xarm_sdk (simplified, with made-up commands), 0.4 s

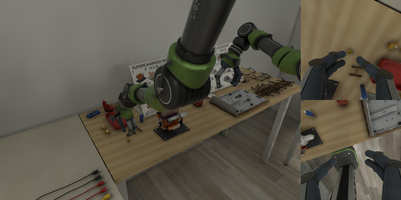R 444 -267 1011, 0 0 -100, -24 -97 0, 65, tips 0 -42 145, 12 40 146, -12 40 146. L 585 207 841, 0 0 -100, 97 26 0, 23, tips 0 21 146, 12 -20 146, -12 -20 147. Base. Camera -102 480 1421, 75 -44 -50, -52 -85 -3
right.set_servo_cartesian([443.9, -266.9, 1011.1, 179.8, 0.0, -13.9])
right.set_gripper_position(437)
right.move_thumb(0.0, -41.8, 145.1)
right.move_index(11.5, 40.3, 146.4)
right.move_middle(-11.5, 40.0, 146.3)
left.set_servo_cartesian([584.9, 207.5, 841.4, -179.9, -0.2, 105.2])
left.set_gripper_position(155)
left.move_thumb(0.0, 20.5, 145.9)
left.move_index(11.5, -19.6, 146.4)
left.move_middle(-11.5, -19.6, 146.7)
base.move(0.0, 0.0, 0.0)

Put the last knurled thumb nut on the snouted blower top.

right.set_servo_cartesian([444.2, -266.9, 1011.1, 179.8, 0.0, -13.9])
right.set_gripper_position(441)
right.move_thumb(0.0, -42.0, 145.1)
right.move_index(11.5, 40.7, 146.4)
right.move_middle(-11.5, 40.3, 146.3)
left.set_servo_cartesian([585.4, 207.6, 814.0, -179.9, -0.2, 105.2])
left.set_gripper_position(154)
left.move_thumb(0.0, 20.7, 145.8)
left.move_index(11.5, -20.1, 146.4)
left.move_middle(-11.5, -19.5, 146.8)
base.move(0.1, -0.1, 0.0)
